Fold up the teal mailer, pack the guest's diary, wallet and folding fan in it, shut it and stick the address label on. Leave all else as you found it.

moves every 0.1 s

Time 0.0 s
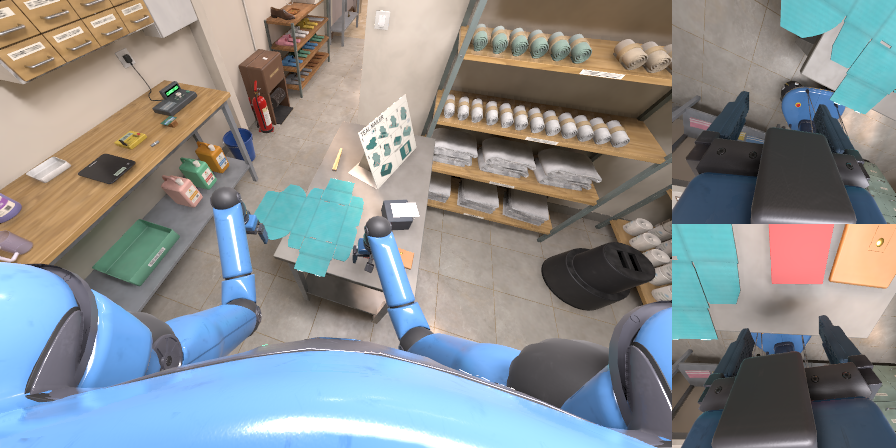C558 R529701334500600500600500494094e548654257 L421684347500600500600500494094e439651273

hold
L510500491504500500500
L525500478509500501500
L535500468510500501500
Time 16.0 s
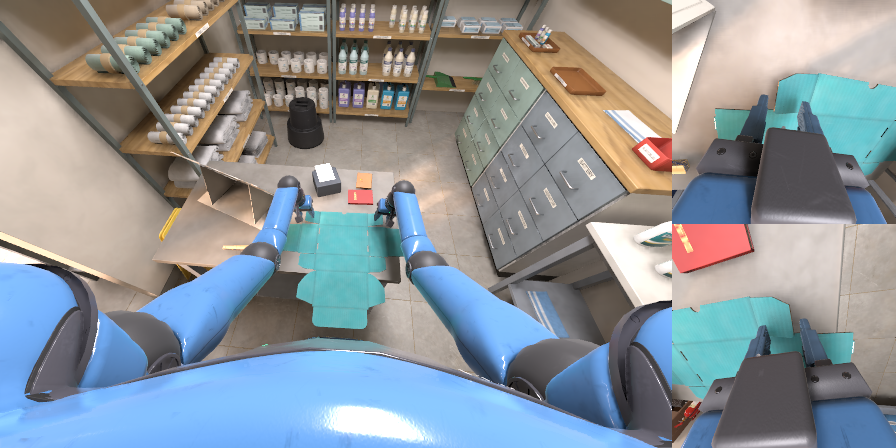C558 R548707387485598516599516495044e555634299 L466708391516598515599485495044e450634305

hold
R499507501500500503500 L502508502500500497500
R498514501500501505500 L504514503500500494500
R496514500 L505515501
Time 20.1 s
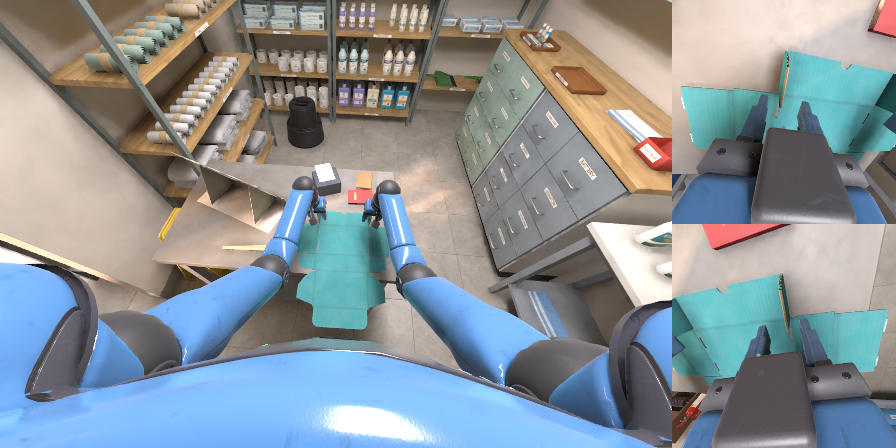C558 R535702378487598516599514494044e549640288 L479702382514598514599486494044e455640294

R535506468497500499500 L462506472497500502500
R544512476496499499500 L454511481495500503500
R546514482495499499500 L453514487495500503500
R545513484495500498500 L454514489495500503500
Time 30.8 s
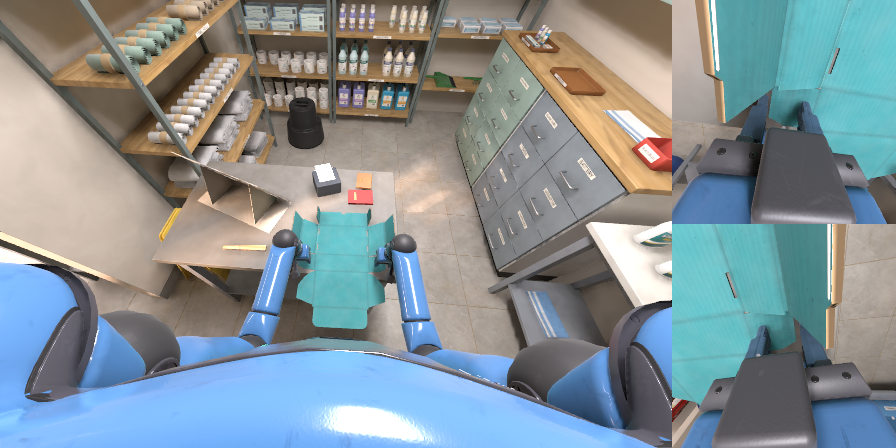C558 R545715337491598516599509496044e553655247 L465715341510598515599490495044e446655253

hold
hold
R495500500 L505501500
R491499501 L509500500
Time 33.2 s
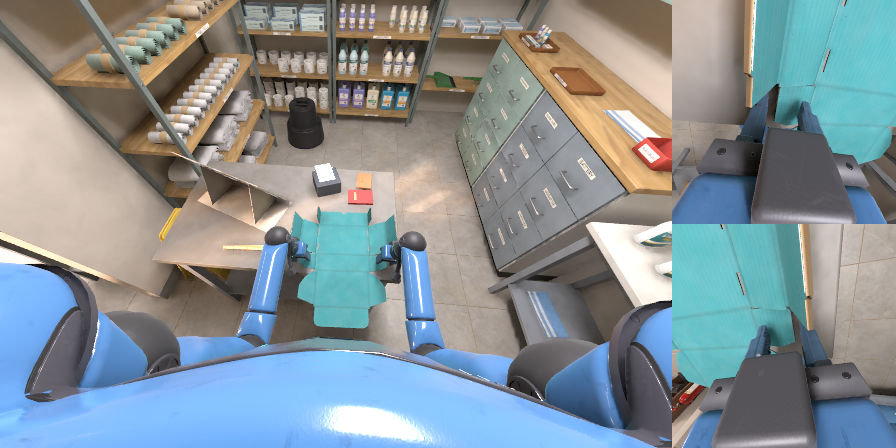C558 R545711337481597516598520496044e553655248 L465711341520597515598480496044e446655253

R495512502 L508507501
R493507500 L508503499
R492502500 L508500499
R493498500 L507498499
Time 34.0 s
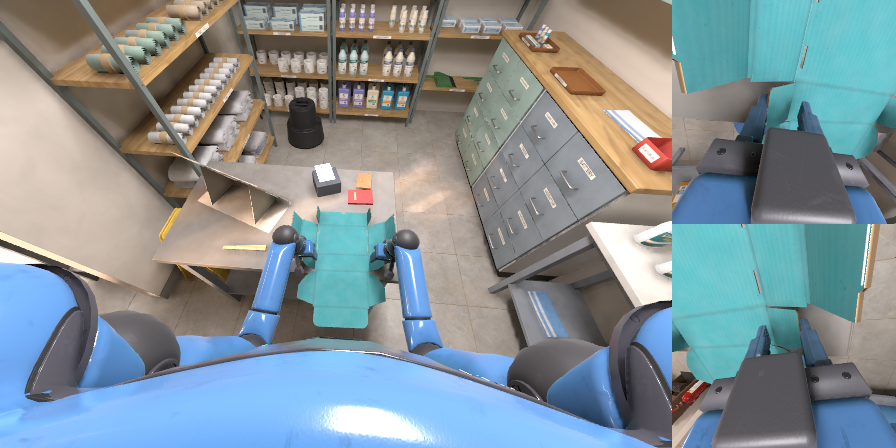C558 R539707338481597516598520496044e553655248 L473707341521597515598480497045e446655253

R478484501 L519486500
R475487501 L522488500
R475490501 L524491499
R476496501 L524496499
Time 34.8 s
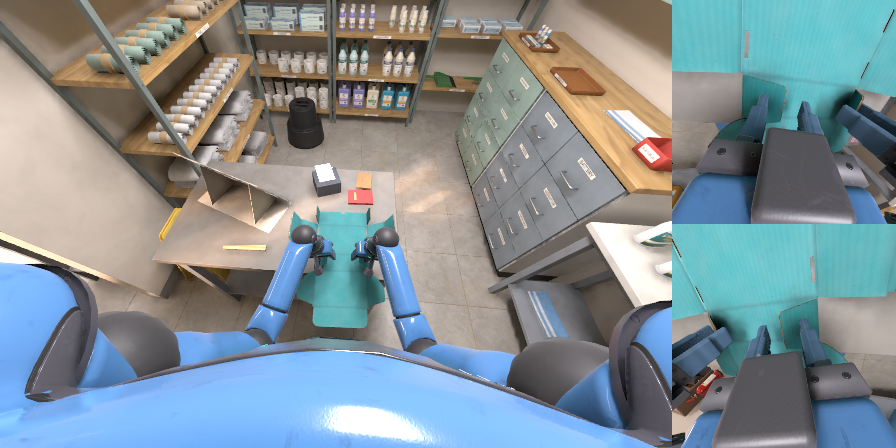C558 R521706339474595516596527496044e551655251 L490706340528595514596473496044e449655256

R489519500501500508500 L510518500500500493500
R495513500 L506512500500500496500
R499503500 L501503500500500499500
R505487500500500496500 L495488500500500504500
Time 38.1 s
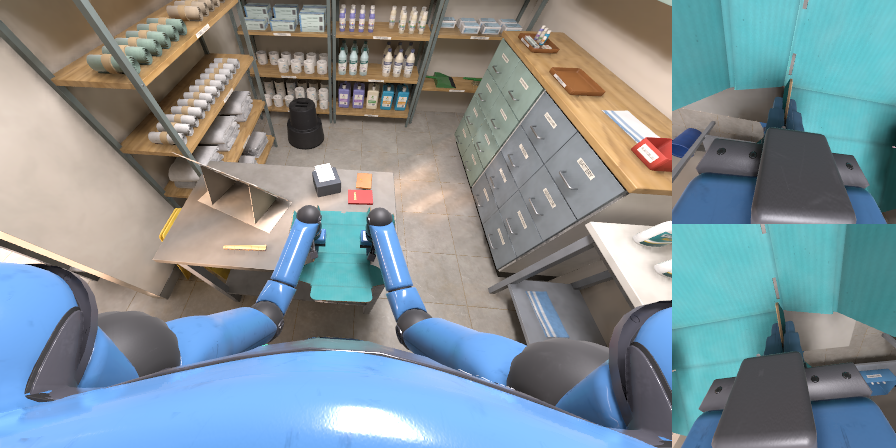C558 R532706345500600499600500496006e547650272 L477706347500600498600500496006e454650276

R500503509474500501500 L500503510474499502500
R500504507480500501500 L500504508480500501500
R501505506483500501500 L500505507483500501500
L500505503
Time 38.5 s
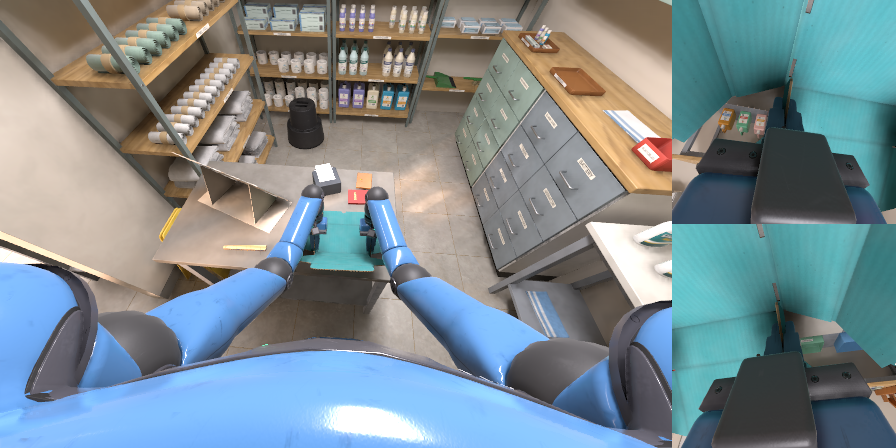C558 R532705349498592460600500496006e545637295 L477705351498591459600500495006e459637300

R500505498505500500500 L500505498506499500500
R500504494515500499500 L500505494516499499500
R500505492519500499500 L500505492520500499500
R499506490523500499500 L500506491524500499500
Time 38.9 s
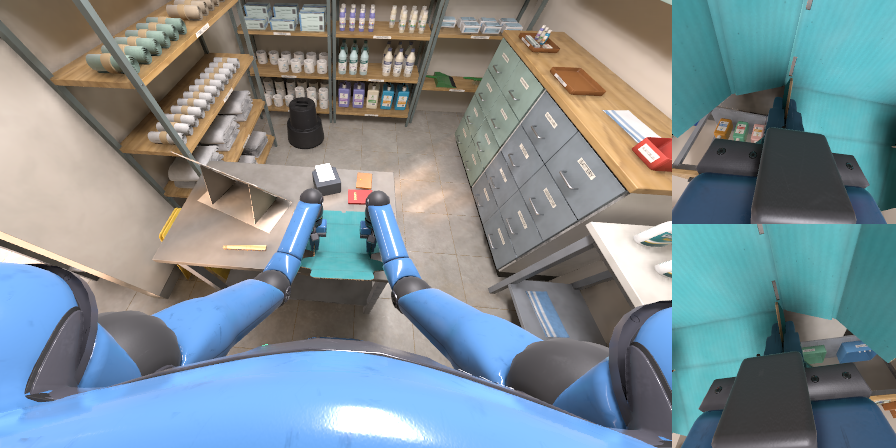C558 R532705347499597476600500496006e546645283 L477705350499597476600500496006e457645287

R499507489527500499500 L500507489527500499500
R499508488529500499500 L499508488529500499500
R499508488528500499500 L499508488528500499500
R500506491518500500500 L500506492518500499500
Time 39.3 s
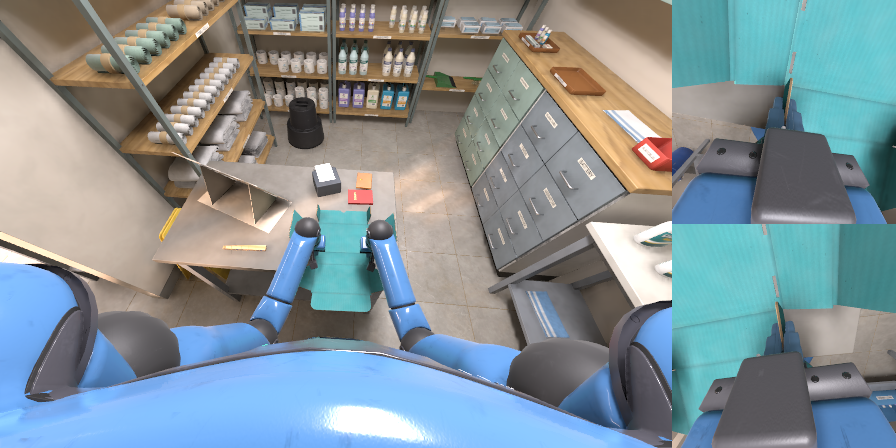C558 R532706343501598520600500496006e550654253 L477707345501598520600500496006e450655258

L500504496
hold
hold
R500503501500500500518
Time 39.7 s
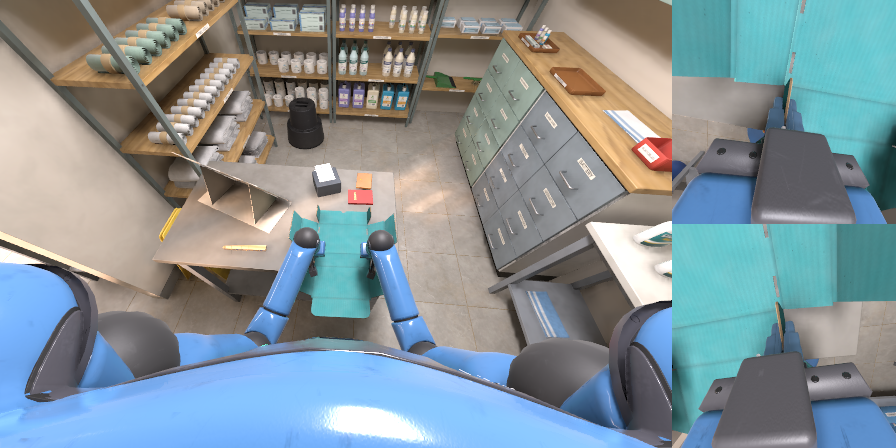C558 R532707341501597525600500496006e551655249 L477707344501597525600500496006e448655255

hold
hold
hold
R500501501
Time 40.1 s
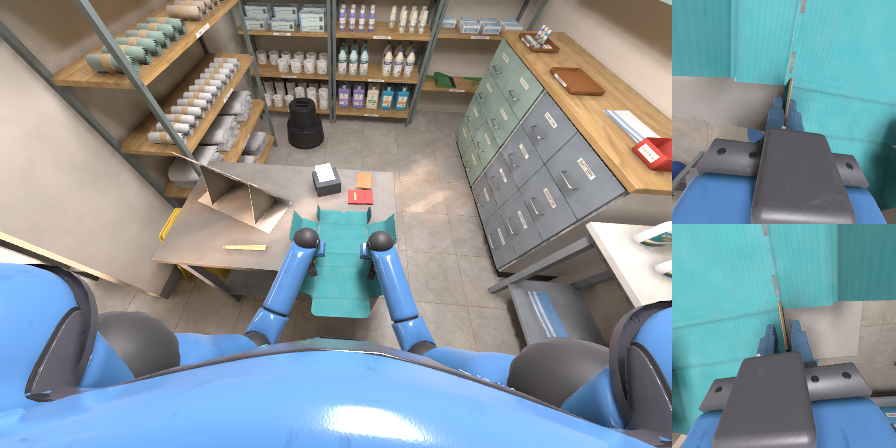C558 R532707341501597525600500496024e551655249 L477707344501597525600500496006e448655255

hold
hold
R500501502494500500500
R501503504487500500500
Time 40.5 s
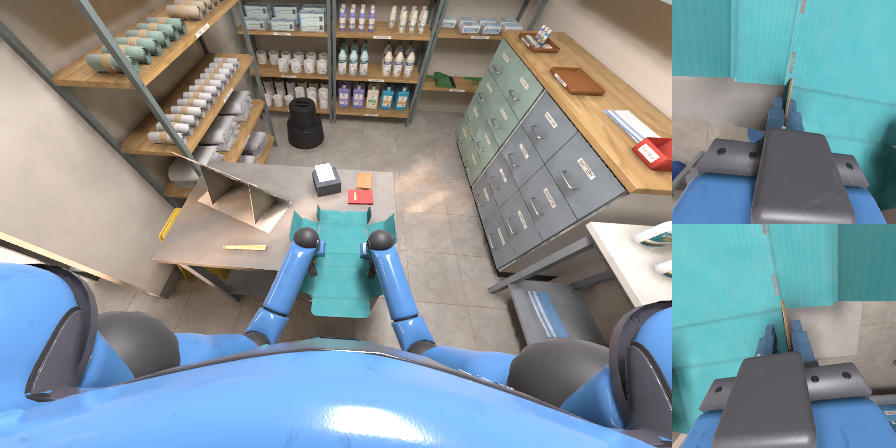C558 R532707342501598522600500496024e550655252 L477707344501597525600500496006e448655255

R501503505484500501500
R501503505484500501476
R500502503489500500500
hold
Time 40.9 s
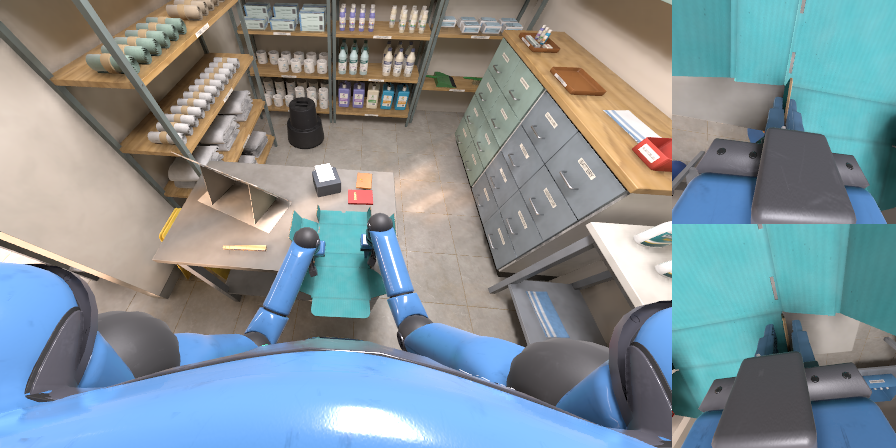C558 R532709343500600501600500496024e548652264 L477707344501597525600500496006e448655254

R500500500
hold
hold
L500503500500500500526
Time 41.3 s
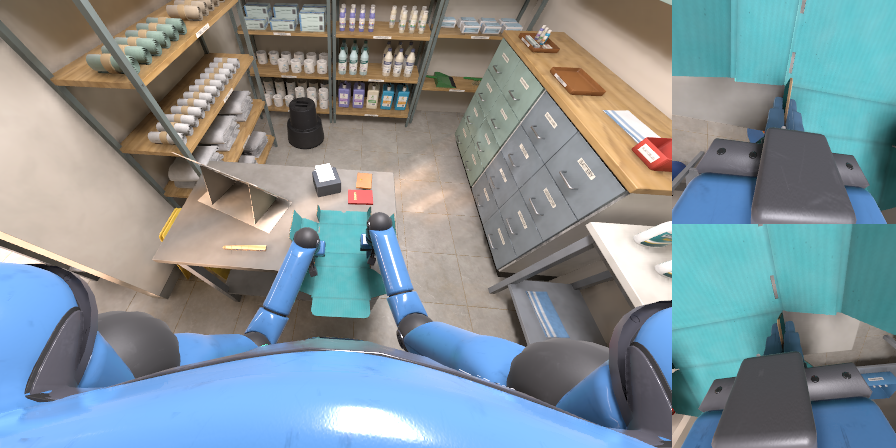C558 R532709343500600500600500496007e548652265 L477707344501597525600500496006e448655255

hold
hold
hold
hold
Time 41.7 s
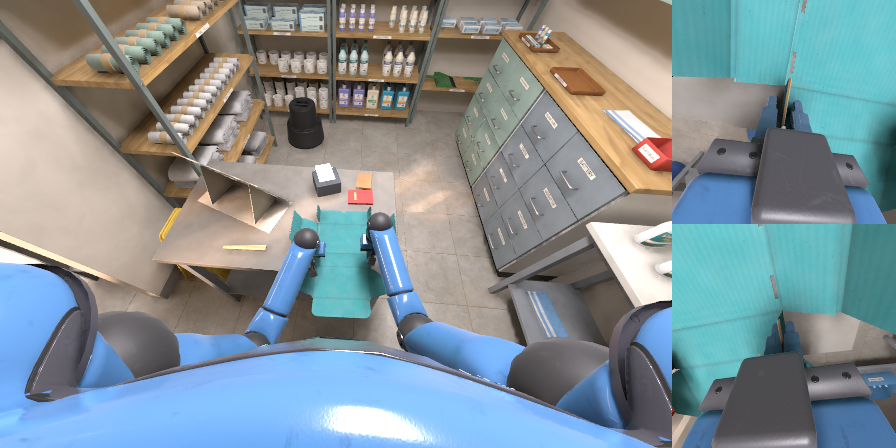C558 R533709343500600501600500496006e548652264 L477708344501597525600500496022e448655254

L500500501
R500500500 L500498500
L500484500
L500466500
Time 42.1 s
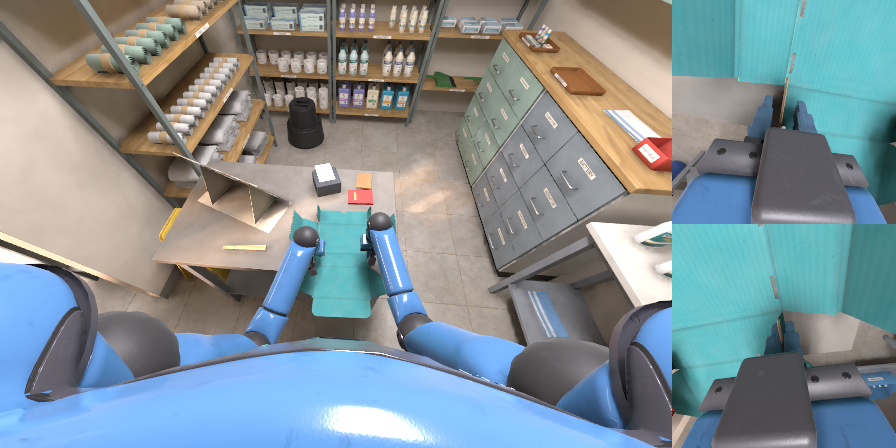C558 R533709343500600500600500496006e548652264 L477703344501597525600500496032e448655254

L500456500
L500455500
L500455500
L499456500
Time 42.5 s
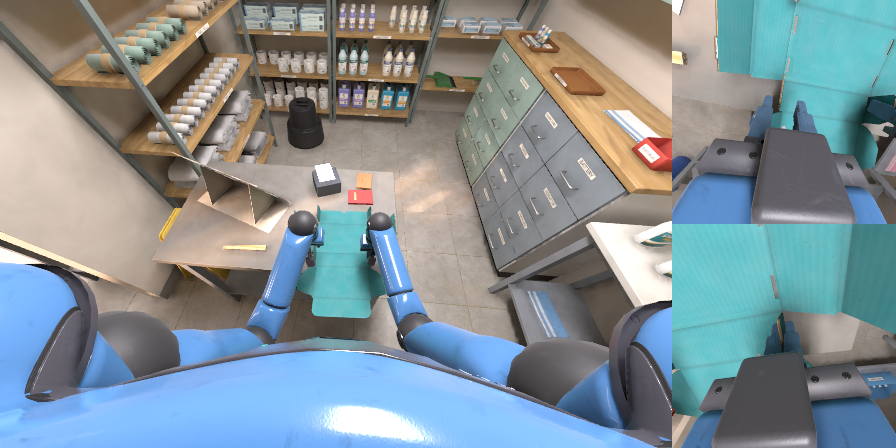C558 R532709343500600500600500496006e548652264 L477683344502597526600499496032e450655258

L482471501
L462489503
L450499503
L448501503
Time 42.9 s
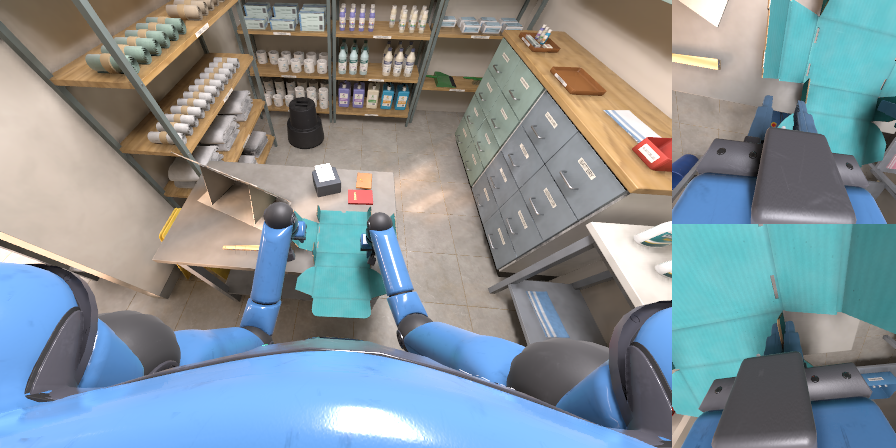C558 R532709343500600500600500496006e548652264 L463677345502597525600499496032e448654259

R498500498500503500500 L449500503
R495499496500507500500 L450500503
R490499493500512500500 L449500503
R485499491500518500500 L450500503
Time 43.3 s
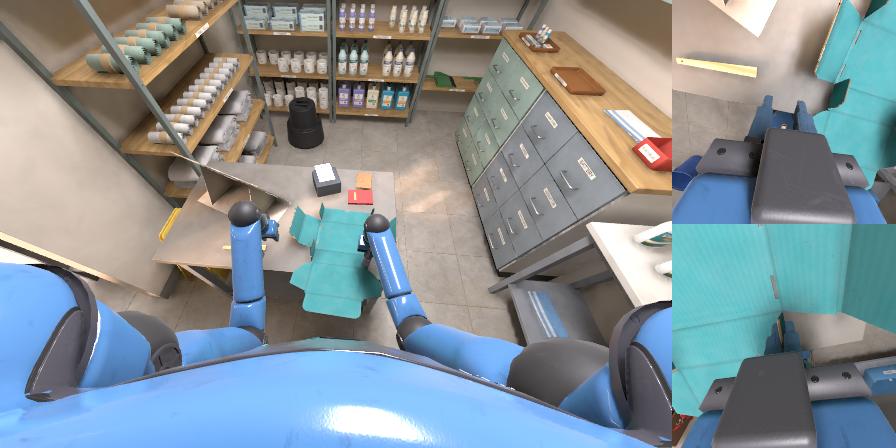C558 R529708341500600500598500481006e547652263 L438677346502597525600499496032e444654259

R482500488500521500500 L466500502
R482500485500521501500
R485500483500520501500 L499500500
R488500481500519501500
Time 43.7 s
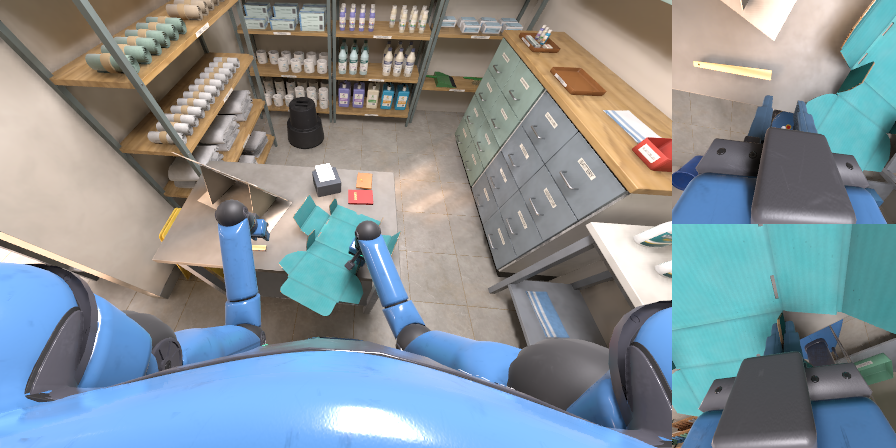C558 R522708334500600500587500451006e547653259 L432678346502597525600499496032e443654260

R489500481500519500500
R488500483499519500500
R487500486499519500500
R486500490500520500500
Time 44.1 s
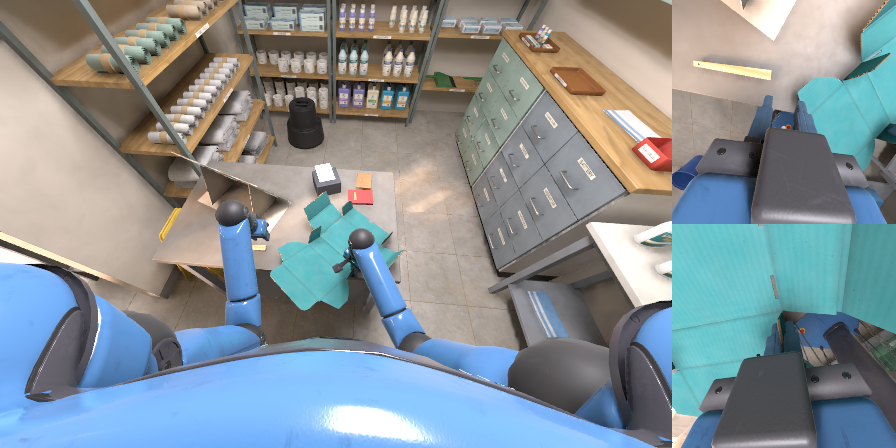C558 R517708327501600500569499428006e547654254 L432677346501597525600500496032e443654260

R484500494500520501500
R484500498500520501500
R484500502500521500500
R484500504500521500500
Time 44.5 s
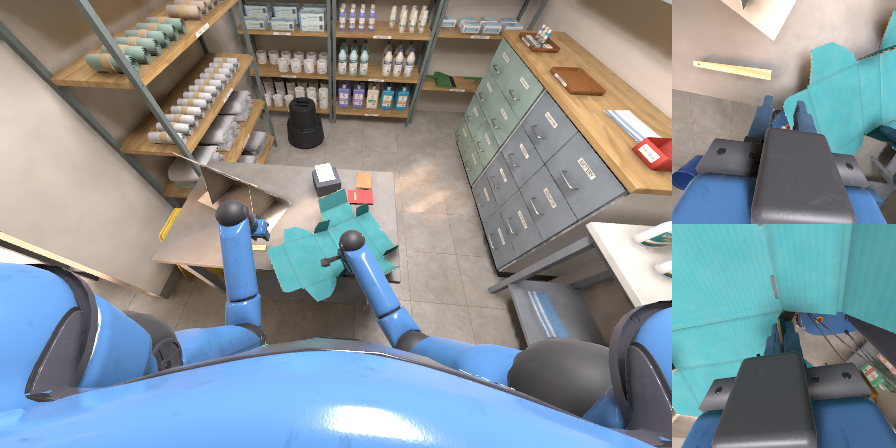C558 R509708327500600500543500410006e545654255 L432677346501597525600500496032e443654260

R484499506500521500500
R484499508500521500500
R485500510501521501500
R487500512501520501500
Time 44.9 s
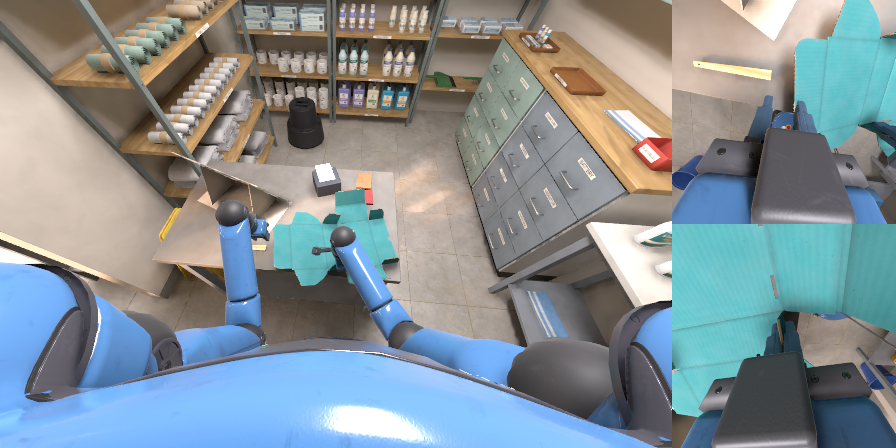C558 R503709330500600500512500401006e542652260 L432678346501597525600500496032e443654260

R488499514500520500500
R489499515500521500500
R490500517500521500500
R492500518500520500500
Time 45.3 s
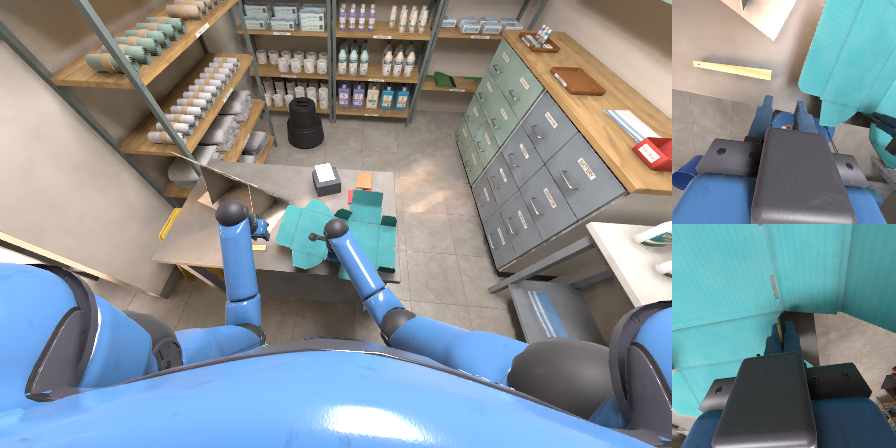C558 R498709338500600499480500402006e538650267 L432678346501597525600500496032e443654260

R495500514501515500500
R497500507501508500500
R499500502
hold
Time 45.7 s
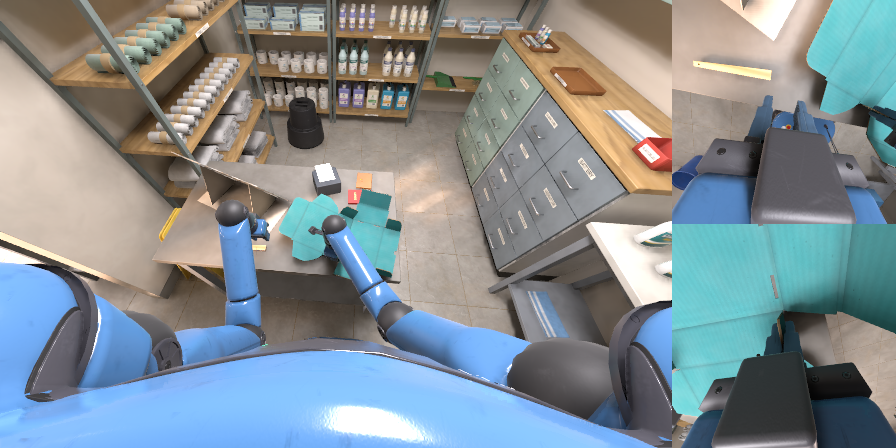C558 R497709340500600500469500405006e536648271 L432678346501597525600500496032e443654260

hold
R500500500500500500524
hold
hold
hold
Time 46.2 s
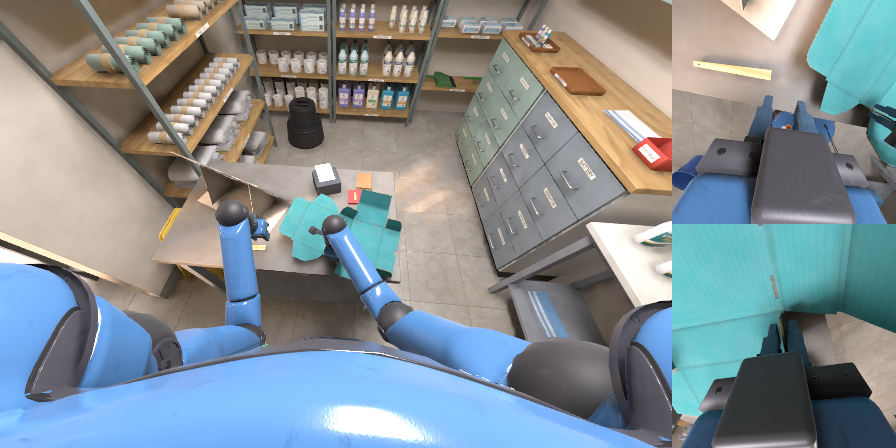C558 R497709340500600500469500405015e536648270 L432678346501597525600500496032e443654260

hold
hold
R500499500
R500490500
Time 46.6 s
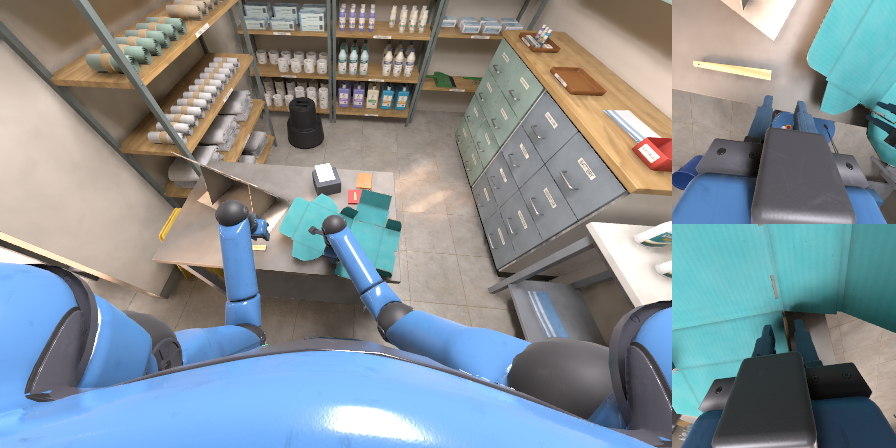C558 R497708340500600500469500405030e536648270 L432678346501597525600500496032e443654260

R500478500
R500466500
R500460500
R500471500
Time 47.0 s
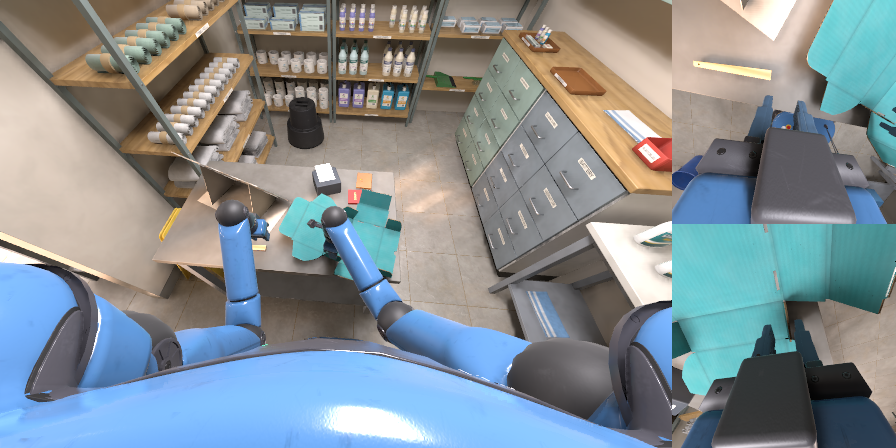C558 R497697340500600500469500405030e535648271 L432678346501597525600500496032e443654260

R500489500
hold
R500500500
hold
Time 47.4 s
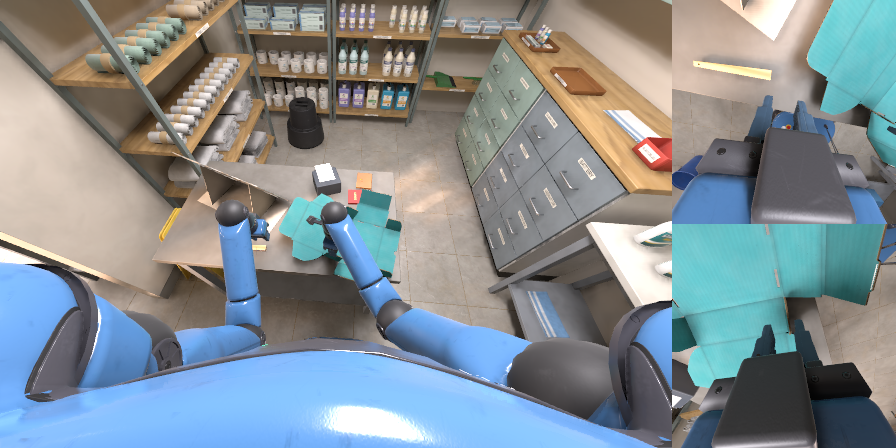C558 R497692340500600500469500405030e535648272 L432678346501597525600500496032e443654260

R500496500e500496500 L500496500e500496500
R500489500e500489500 L500489500e500489500
R500482500e500482500 L500481500e500482501
R500476499e500479500 L500476499e500479502
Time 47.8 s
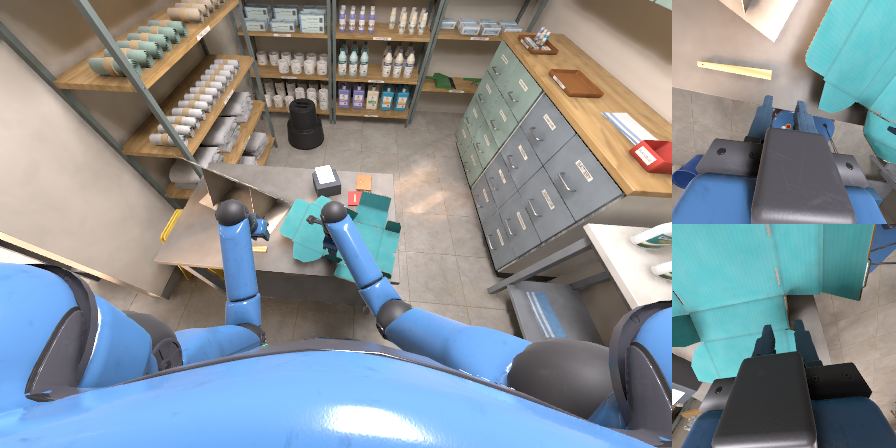C558 R497692341500600500469500405030e535648272 L432677346501597525600500496032e443654260

R500474499e500479501 L500475499e500479502
R500478500e500480500 L500478500e500480501
R500481500e500480500 L500480500e500480501
R500482500e500480500 L500482500e500480500
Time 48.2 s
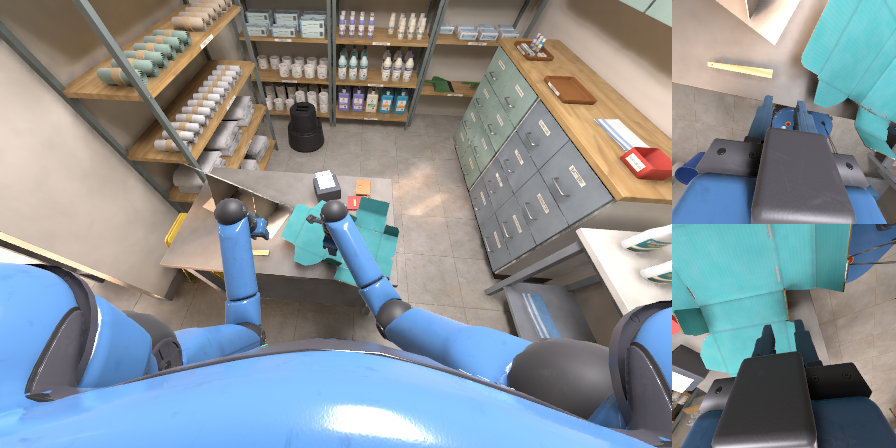C558 R497690340500600500469500405030e535647272 L432676346501597525600500496032e443653261

R500487500e501481499 L500487500e501481497
hold
hold
hold
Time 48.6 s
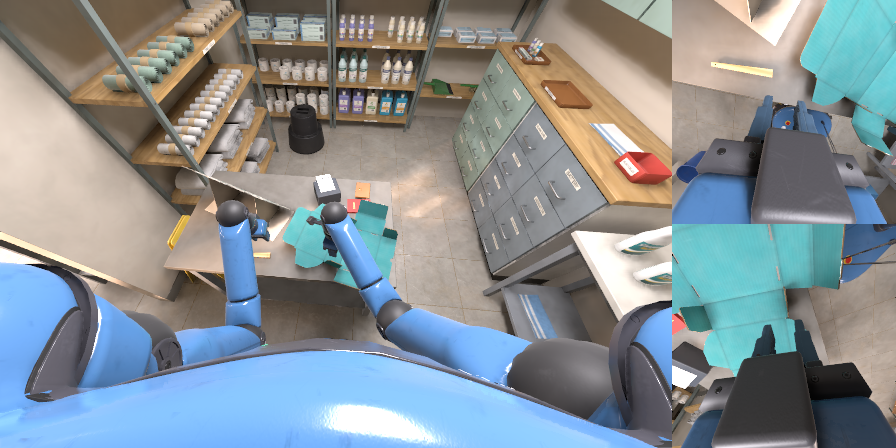C558 R497693340500600500469500405030e535648272 L432678346501597525600500496032e443654260

hold
hold
B500499500
B500496503
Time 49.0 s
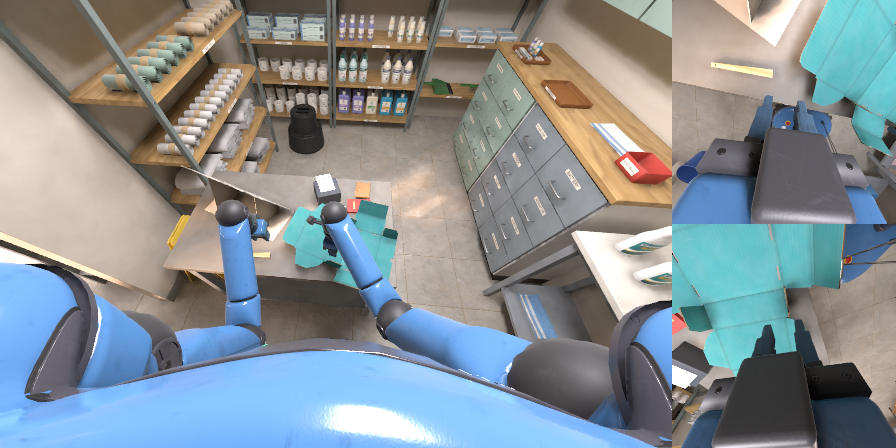C558 R497692340500600500469500405030e535648271 L432678346501597525600500496032e443654260

B499490507
B499484512
B498478516
B498472520
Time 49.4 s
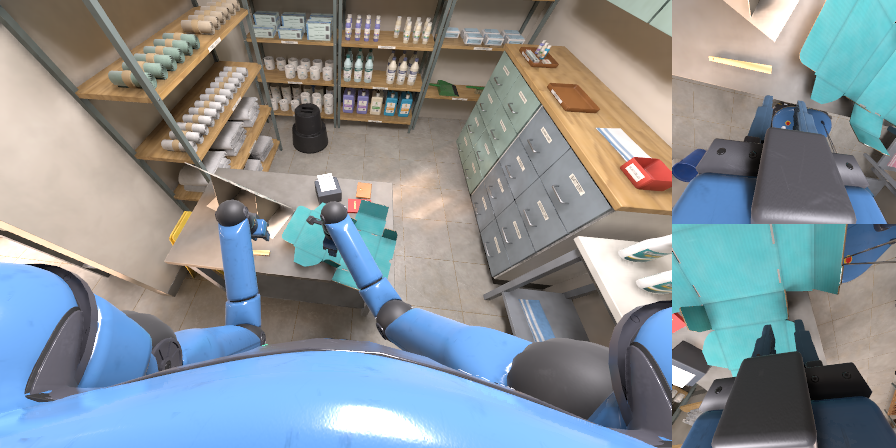C558 R497692340501600500469500405030e536648271 L432678346502597525600499496032e444654260

B498467524
B498462529
B498457532
B498453535
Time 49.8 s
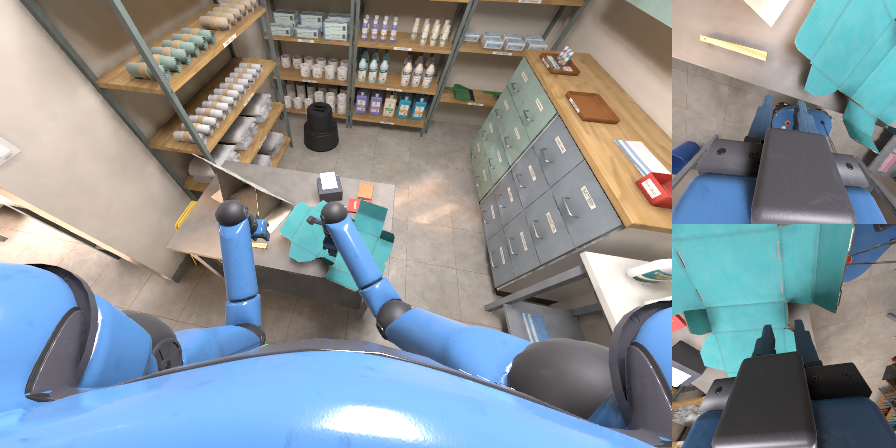C558 R497692340500600500469500405030e536648272 L432678346502597525600500496032e444654260

B498449538
B497446540
B497443542
B497441544
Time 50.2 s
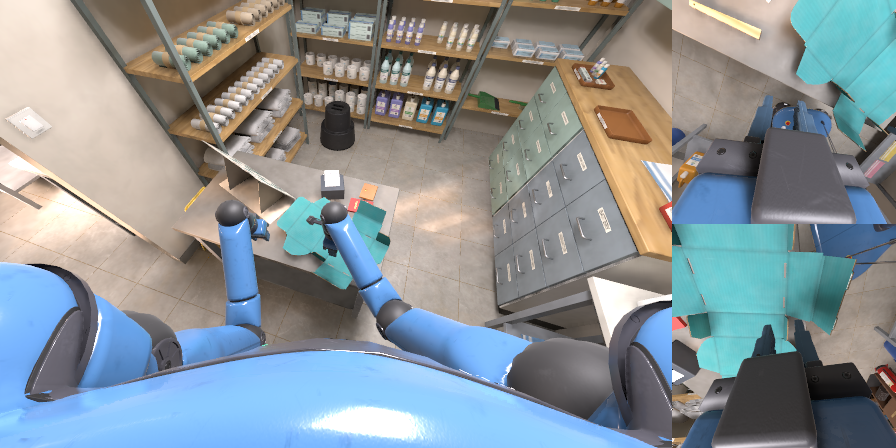C558 R497692340500600500469500405030e535648272 L432678346501597525600500496032e443654260

B498439545
B498439546
B498438546
B497438546
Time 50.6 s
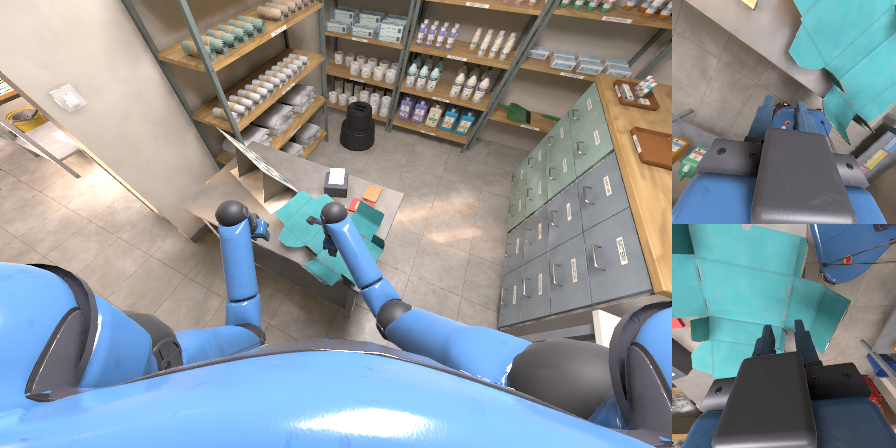C558 R497692341500600500469500405030e535648272 L432678346501597525600500496032e443654260

B497439546
B498440545
B498442542
B497445541
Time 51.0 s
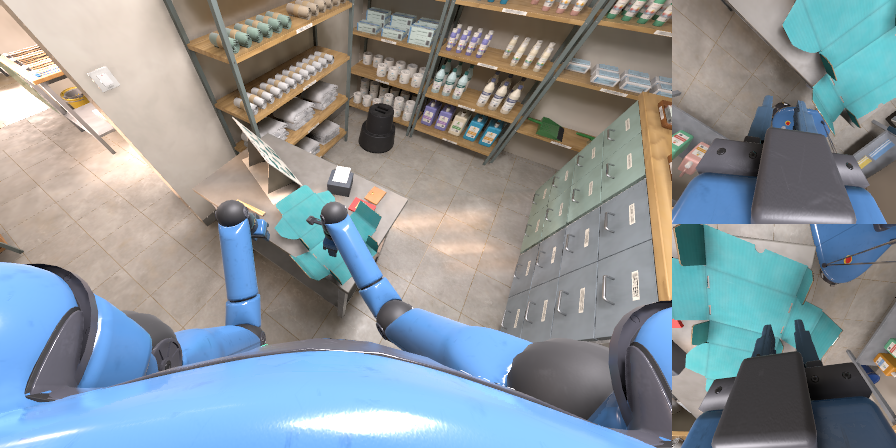C558 R497692341500600500469500405030e535648272 L432677347501597526600500496032e443654260

B497449539
B498452536
B498456532
B498461529
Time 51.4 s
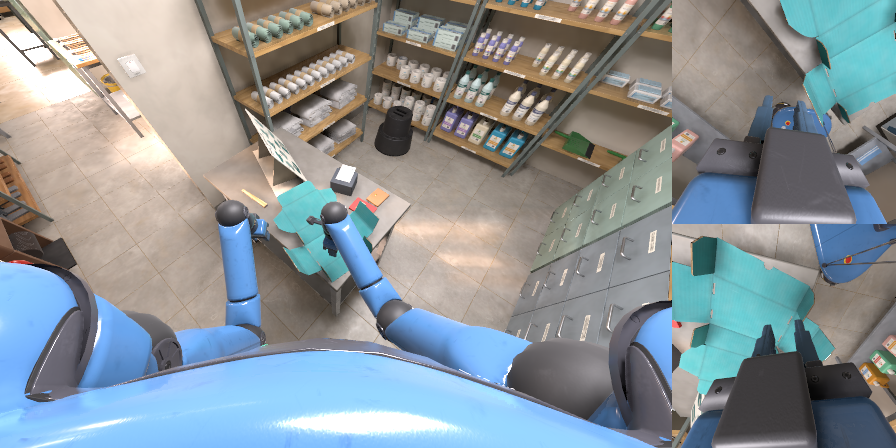C558 R497692341500600500469500405030e535648272 L432677346501597525600500496032e443654260

B498466526
B498471522
B498476517
B499482513
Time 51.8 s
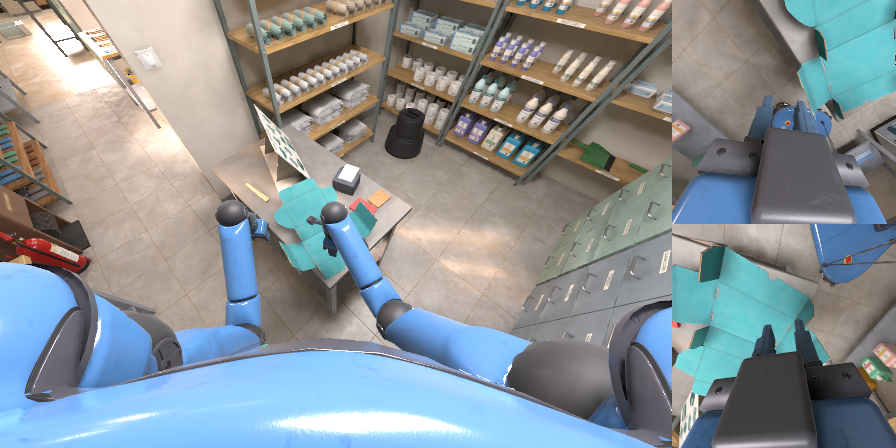C558 R497692340500600500469500405030e534648272 L432677346501597525600500496032e442654260

B499489509
B499495504
B501495505
B505488515
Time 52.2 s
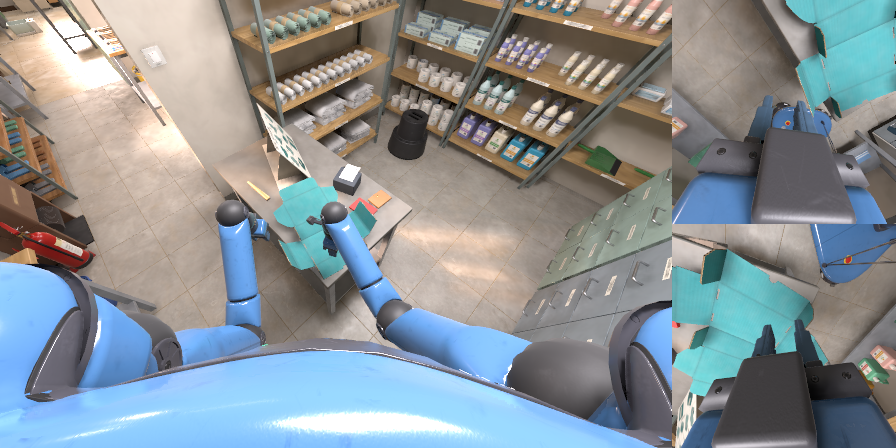C558 R497692341500600500469500405030e535648272 L432677346501597525600500496032e443654260

B510478529
B515468541
B520459552
B523452562
